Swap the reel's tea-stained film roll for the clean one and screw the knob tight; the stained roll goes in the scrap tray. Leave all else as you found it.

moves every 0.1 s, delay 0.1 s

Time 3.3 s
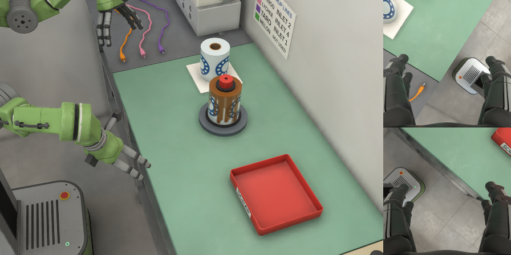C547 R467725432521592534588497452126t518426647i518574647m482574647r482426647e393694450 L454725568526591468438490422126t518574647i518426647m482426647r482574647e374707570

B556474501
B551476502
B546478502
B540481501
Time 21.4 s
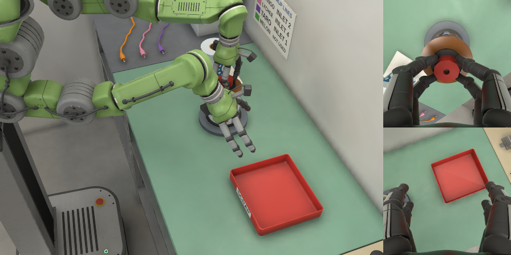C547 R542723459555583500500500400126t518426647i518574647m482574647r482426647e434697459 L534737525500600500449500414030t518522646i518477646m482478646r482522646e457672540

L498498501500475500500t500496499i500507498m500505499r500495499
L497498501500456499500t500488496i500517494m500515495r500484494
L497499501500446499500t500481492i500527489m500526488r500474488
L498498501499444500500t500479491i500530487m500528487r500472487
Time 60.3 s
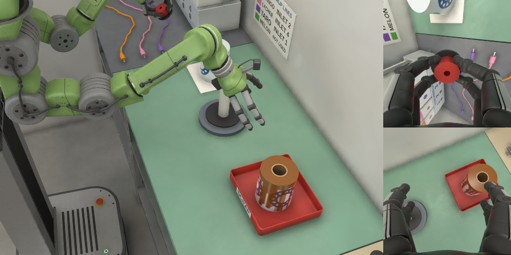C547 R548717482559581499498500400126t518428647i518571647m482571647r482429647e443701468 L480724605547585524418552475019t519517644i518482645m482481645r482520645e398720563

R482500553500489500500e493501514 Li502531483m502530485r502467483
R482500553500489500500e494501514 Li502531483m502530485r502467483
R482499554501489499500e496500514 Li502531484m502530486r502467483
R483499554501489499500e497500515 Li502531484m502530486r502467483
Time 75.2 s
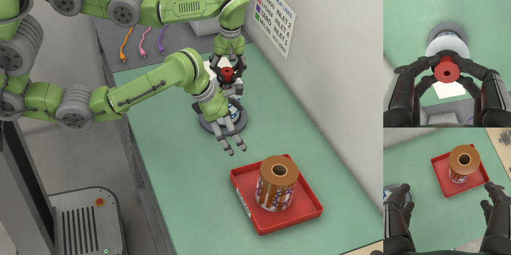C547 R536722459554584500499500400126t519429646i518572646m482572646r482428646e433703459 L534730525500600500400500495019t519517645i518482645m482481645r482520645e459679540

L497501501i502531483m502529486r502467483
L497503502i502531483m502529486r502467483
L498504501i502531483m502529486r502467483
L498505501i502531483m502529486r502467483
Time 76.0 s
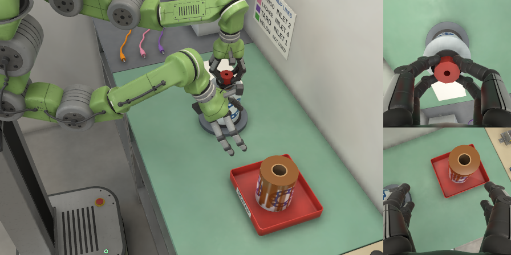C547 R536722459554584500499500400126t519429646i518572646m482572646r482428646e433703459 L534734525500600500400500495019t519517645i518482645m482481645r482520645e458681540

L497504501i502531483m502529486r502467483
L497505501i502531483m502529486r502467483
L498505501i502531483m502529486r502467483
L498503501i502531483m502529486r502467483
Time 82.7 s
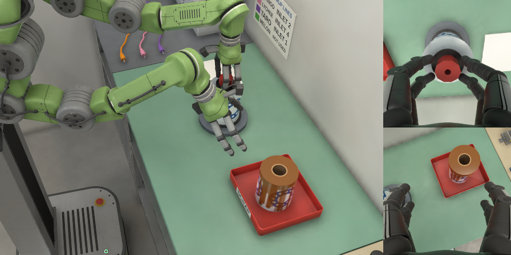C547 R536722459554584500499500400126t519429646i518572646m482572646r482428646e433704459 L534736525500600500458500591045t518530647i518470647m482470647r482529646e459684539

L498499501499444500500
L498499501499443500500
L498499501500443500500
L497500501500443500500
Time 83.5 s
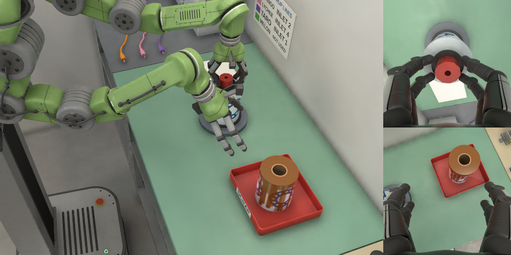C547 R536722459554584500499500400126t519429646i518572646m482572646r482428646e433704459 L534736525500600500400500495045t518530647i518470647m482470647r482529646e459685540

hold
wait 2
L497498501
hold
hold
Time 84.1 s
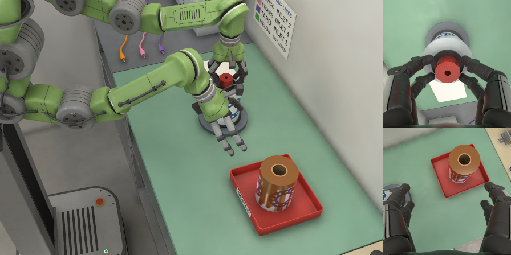C547 R536722459554584500499500400126t519429646i518572646m482572646r482428646e433704459 L534736525500600500400500495045t518530647i518470647m482470647r482529646e459685540

hold
L497499501500501500500t500495500i500504500m500504500r500497500
Lt500490500i500509500m500510500r500491500
L498499501500502500500t500489500i500512500m500512500r500489500
Lt500493498i500510498m500510498r500490498
L498499501500503500500t500499500i500501500m500502500r500499500
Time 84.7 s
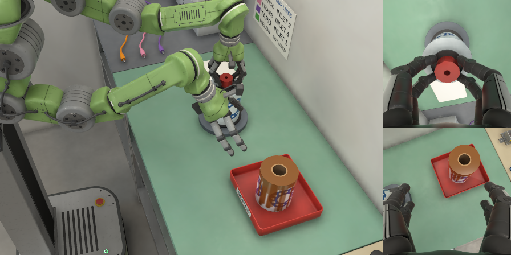C547 R536722459554584500499500400126t519429646i518572646m482572646r482428646e433704459 L534736525500600500400500498027t518521647i518478647m482478647r482522647e459685539

L498499501500507499500t500498499i500501500m500502499r500499500
L498499501500525499500t500489497i500513496m500515495r500487496
L498499501500544500500t500481492i500526489m500526489r500473489
L498499501500555500500t500477490i500531485m500532485r500467484
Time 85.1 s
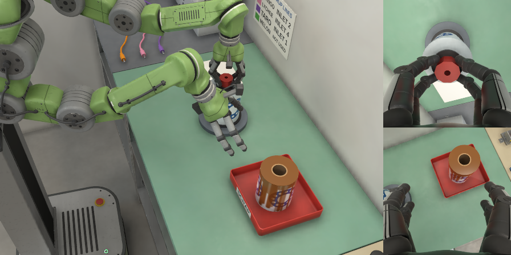C547 R536722459554584500499500400126t519429646i518572646m482572646r482428646e433704459 L534736525500600500402500522022t519519646i518482646m482480646r482521646e459685539

L498499501500557500500t500480491i500527487m500528487r500471486
L498498501500557500500t499482493i500524490m500525489r500474489
L498498501500557500500t499484493i500522490m500523490r500476490
L498499501500557500500t499485494i500520491m500522491r500477491
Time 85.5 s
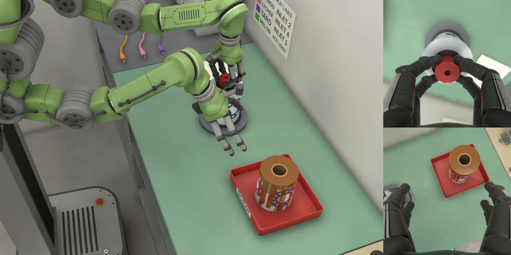C547 R536722459554584500499500400126t519429646i518572646m482572646r482428646e433704459 L534736525500600500448500585020t519518646i518483646m482482646r482520646e459685540

L499499501500557500500i500519492m500521492r500478492
L499499501500557500500t499486495m500520492r500479492
L499498501500557499500
L499499501500557499500i500518493m500519493
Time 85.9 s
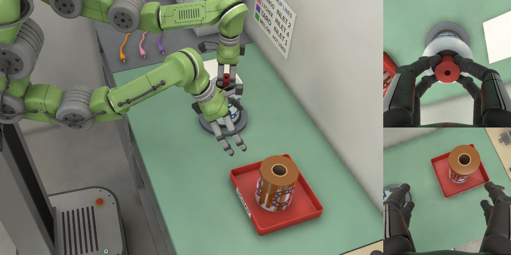C547 R536722459554584500499500400126t519429646i518572646m482572646r482428646e433704459 L534736525500600500527500596020t519518646i518482646m482481646r482520646e458684540

L499499500500557500500t499487495
L499499500500557500500i500517493m500518493r500480492
L499499500500557500500t499488495r500481493
L499499500500557500500i501517494
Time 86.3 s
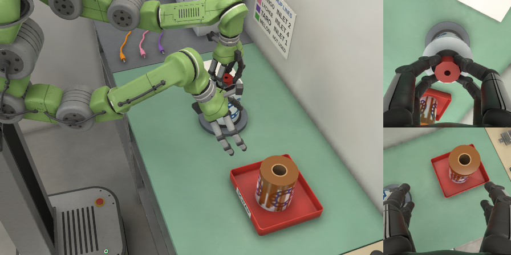C547 R536722459554584500499500400126t519429646i518572646m482572646r482428646e433704459 L534736525500600500588500547020t519518646i518482646m482481646r482520646e458681540

L499499499500557499500
L498499499500557499500
L498499499500557500500
L498499499500557500500
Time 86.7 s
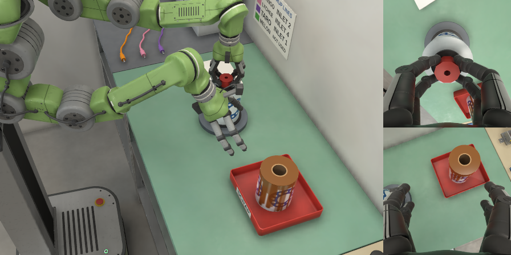C547 R536722459554584500499500400126t519429646i518572646m482572646r482428646e433704459 L534736525500600500595500468020t519518646i518482646m482481646r482520646e458679540

L498499499500557500500
L498499499500557499500
L497499499500557500500
L497499500499557500500
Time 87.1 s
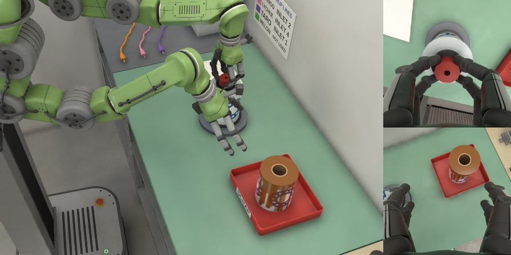C547 R536722459554584500499500400126t519429646i518572646m482572646r482428646e433704459 L534736525500600500541500409020t519518646i518482646m482481646r482520646e458675540

L497499500499557500500
L497499500500557500500i501518493m501518493r501481493
L497499500500553500500
L497499500500535500500
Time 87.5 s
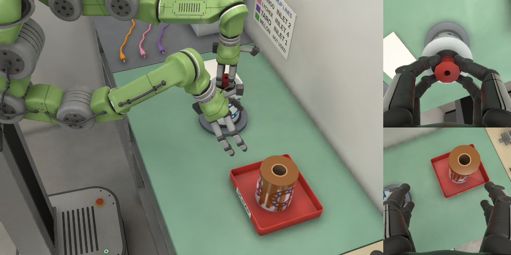C547 R536722459554584500499500400126t519429646i518572646m482572646r482428646e433704459 L534736525500600500463500407020t519518646i518482646m482481646r482520646e458671540

hold
hold
L497499501499500500500
hold
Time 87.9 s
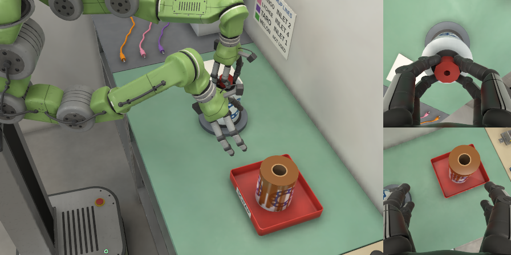C547 R536722459554584500499500400126t519429646i518572646m482572646r482428646e433704459 L534736525500600500444500417020t519518646i518482646m482480646r482520646e458671540

hold
L497499500500499500500t499491497i501514495m501514495r501486495
Re502499500 L497499500500498500500t500497499i500505499m500505499r500495499e502504500
Lt500501500i500499500m500499500r500501500e501505500
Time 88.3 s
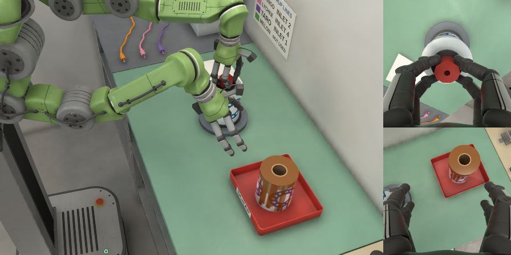C547 R536722459554584500499500400126t519429646i518572646m482572646r482428646e433704459 L534736525500600500445500417021t519518646i518481646m482480646r482520646e458671540

L497499501500498500500t500501500i500499500m500499500r500501500
L498499501500497500500t500502500i500499500m500499500r500502500
L498499501500493500500t500502500i500498500m500499500r500503500
L497499501500475500500t500506500i500494500m500495500r500506500
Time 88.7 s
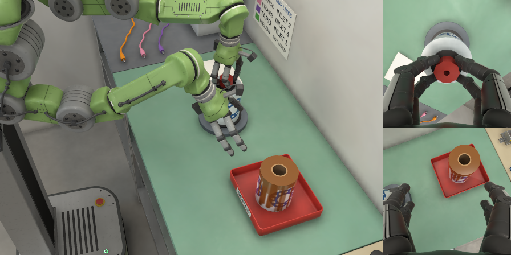C547 R536722459554584500499500400126t519429646i518572646m482572646r482428646e433704459 L534736525500600500449500414026t519521646i518479646m482477647r482522646e458672540

L497500501500455500500t500509500i500489500m500491500r500509500
L498499501500445500500i500491500r500506500
L498499501499443500500i500495500m500496500
L498499502500443499500
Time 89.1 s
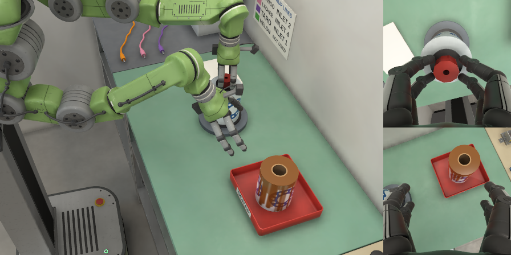C547 R536722459554584500499500400126t519429646i518572646m482572646r482428646e433704459 L534736525500600500517500401044t519529646i518470647m482469647r482530646e458676540

L498500502500443500500m500501500
L498499500500444500500
L498499501500444500500
L498499500500443500500
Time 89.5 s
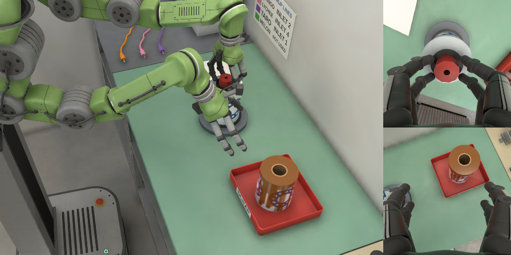C547 R536722459554584500499500400126t519429646i518572646m482572646r482428646e433704459 L534736525500600500583500445044t519529646i518470647m482470647r482530646e458680540

L498499501500443500500
L498498501500443500500
L498499501500443500500
L498499501500443500500
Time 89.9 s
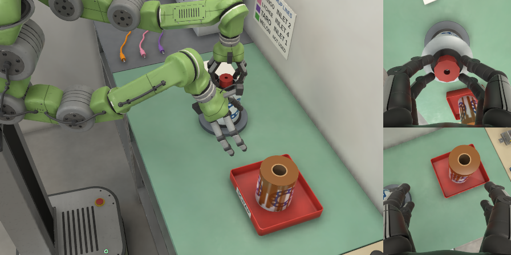C547 R536722459554584500499500400126t519429646i518572646m482572646r482428646e433704459 L534736525500600500597500523044t519529646i518470647m482470647r482530646e458682540

L498499501500443500500
L498499501500443500500
L497499501500444500500
L497499501500443500500
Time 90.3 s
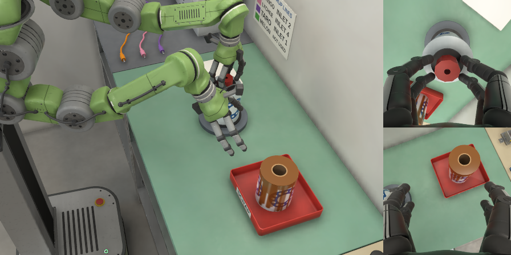C547 R536722459554584500499500400126t519429646i518572646m482572646r482428646e433704459 L534736525500600500550500587044t519529646i518470647m482470647r482530646e459684540

L498499501500443500500
L498499501500443500500
L498499501500443500500
L498499501499443499500
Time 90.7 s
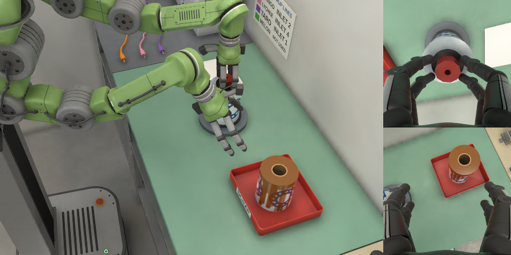C547 R536722459554584500499500400126t519429646i518572646m482572646r482428646e433704459 L534736525500600500471500596044t519529646i518470647m482470647r482530646e459685539

L498499501499443499500
L497499502500444500500
L498498501500444500500
L498499501500443500500
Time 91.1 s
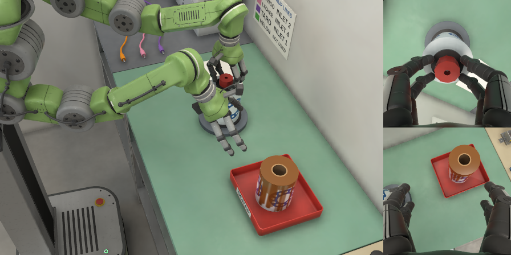C547 R536722459554584500499500400126t519429646i518572646m482572646r482428646e433704459 L534736525500600500411500545044t519529646i518470647m482470647r482530646e459686540

L498500501499446500500
L498499501499466500500
L498499501500487500500
hold
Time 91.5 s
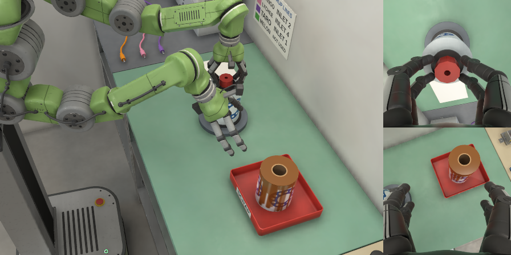C547 R536722459554584500499500400126t519429646i518572646m482572646r482428646e433704459 L534736525500600500400500496044t519529646i518470647m482470647r482530646e459686540

hold
Lt499498500i500503500m500503500r500498500
Lt499492500i500508500m500509500r500492500
L497498501500502500500t500489500i500512500m500512500r500489500
Lt500494499i500509498m500509498r500491498
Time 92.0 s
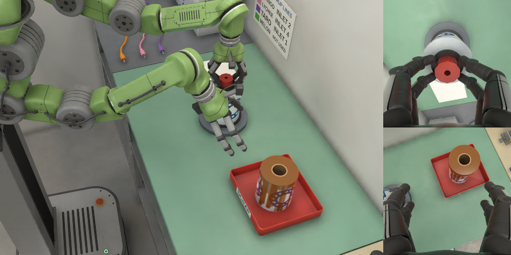C547 R536722459554584500499500400126t519429646i518572646m482572646r482428646e433704459 L534736525500600500400500497031t518523646i518476647m482477647r482524647e459686540

L498499501500503500500t500499500i500501500m500501500r500499500
L498499501500507499500t500496499i500505499m500508498r500494499
L498499501500525499500t500486495i500519493m500521492r500480493
L498499501500544500500t500477490i500531485m500533485r500468485
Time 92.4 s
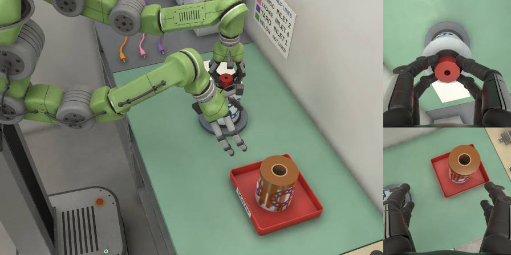C547 R536722459554584500499500400126t519429646i518572646m482572646r482428646e433704459 L534736525500600500401500513023t519520646i518481646m482479647r482521646e459687540

L498499501500555500500t500482493i500524490m500527489r500475489
L498498501500557500500t499482493i500525489m500528487r500473488
L498498501500557500500t499481492i500526488m500530486r500471487
L498498501500557500500t499480491i500528486m500532484r500469485
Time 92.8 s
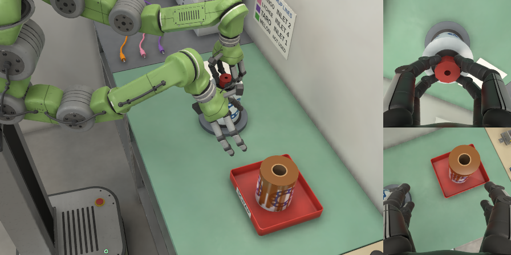C547 R536722459554584500499500400126t519429646i518572646m482572646r482428646e433704459 L534737525500600500440500580020t519518645i518483645m482481646r482519646e459686540

L498498501500557500500i500527487m500530485r500471486
L498498501500558500500t499481492i500526488m500529486r500472487
L498498501500557500500t499482492i500525488
L498498501500557499500m500528487r500473488
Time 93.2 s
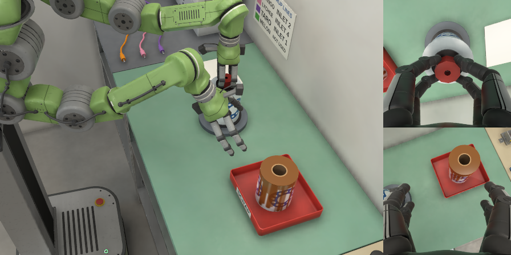C547 R536722459554584500499500400126t519429646i518572646m482572646r482428646e433704459 L534737525500600500517500599020t520518645i518483645m482481646r482519646e459684540

L498498501500557499500t499482493i500525489
L498498501500557500500i500524489m500527487
L499498501500557500500t499483493r500474488
Re502499500 L498498500500557500500e501497500
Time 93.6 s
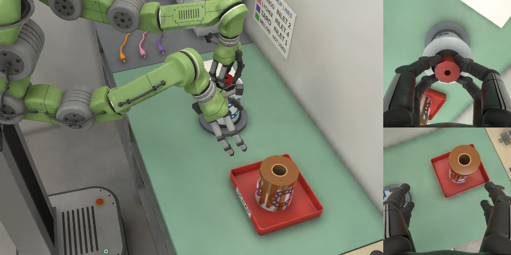C547 R536722459554584500499500400126t519429646i518572646m482572646r482428646e433704459 L534737525500600500583500556020t520518646i518483645m482481646r482519646e458683540

L498498500500557499500m500526488r500475489
L499498500500557499500t499484493i500523490
L498498500500557500500
L498498500500557500500m500526489r500476490
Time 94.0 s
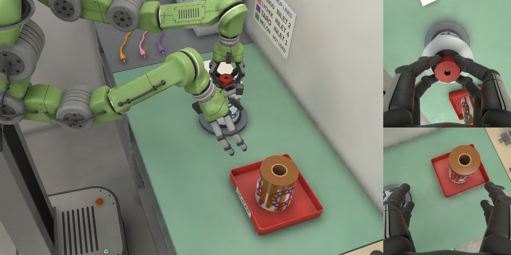C547 R536722459554584500499500400126t519429646i518572646m482572646r482428646e433704459 L534737525500600500597500478020t520518646i518483645m482481646r482519646e458682540

L498498500500557500500
L498498500500557499500i500523490
L498498500500557499500
L498498500500557500500
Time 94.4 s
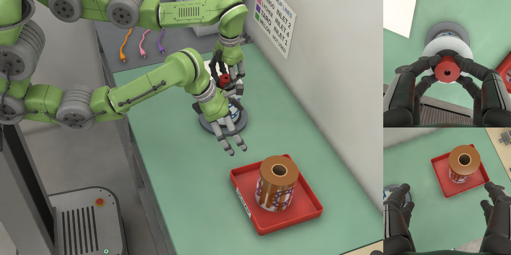C547 R536722459554584500499500400126t519429646i518572646m482572646r482428646e433704459 L534737525500600500551500414020t520518645i518483645m482481646r482519646e458680540

L498498500500557500500
L498498500500557500500
L498498500500557500500
L497498500500553500500
